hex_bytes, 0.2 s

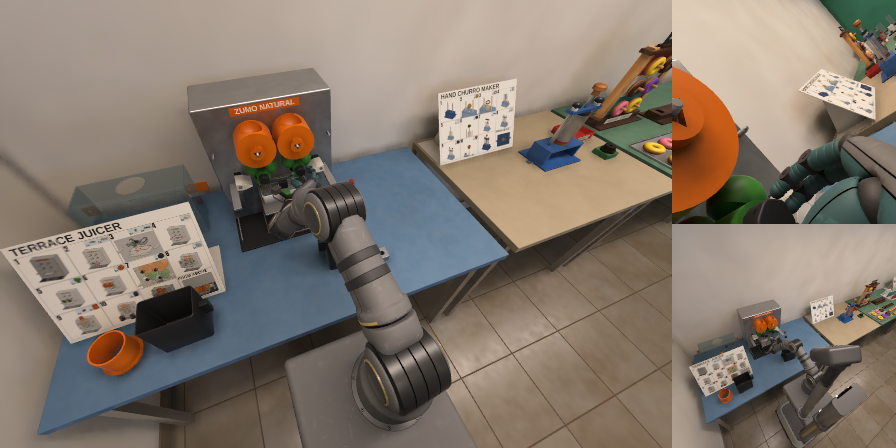R -112 546 671, -35 -1 94, 94 -3 35, 39, tips 8 12 104, 19 64 105, 3 64 105. Base. Camera 786, 0 77 64, 100 0 0

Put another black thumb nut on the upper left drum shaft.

8048037FE8008008007A9809813801800800800800800800800800800
